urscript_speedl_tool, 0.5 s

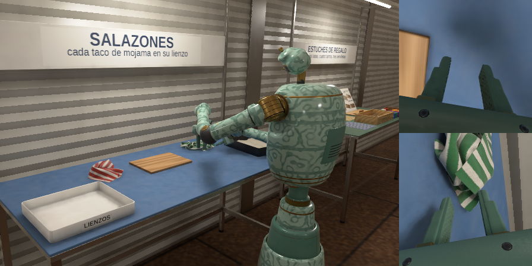R 127 583 2149, -65 54 54, -37 -84 39, 33. L 24 530 1829, -1 100 0, 70 1 -71, 38. Base. Camera 643, 1 24 97, 100 -2 0

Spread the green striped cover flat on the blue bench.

speedl(in_tool([0.003, 0.013, 0.065, 0.00, 0.00, 0.00]), a=5) # right
rq_move(185) # right
speedl(in_tool([0.000, 0.000, 0.000, 0.00, 0.00, 0.00]), a=5) # left
rq_move(167) # left
set_base([0.000, 0.000, 0.000])
